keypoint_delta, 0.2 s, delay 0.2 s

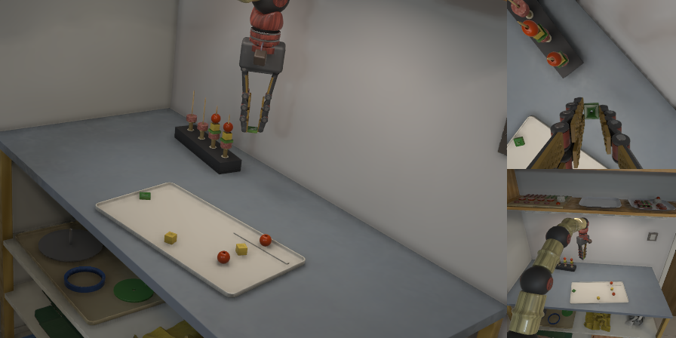R 64 538 1498, -1 100 0, 100 1 -5, 21. Base. Camera 691, 5 40 92, 99 -12 0

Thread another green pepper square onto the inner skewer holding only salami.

R495476571509500490495499510 B500500500
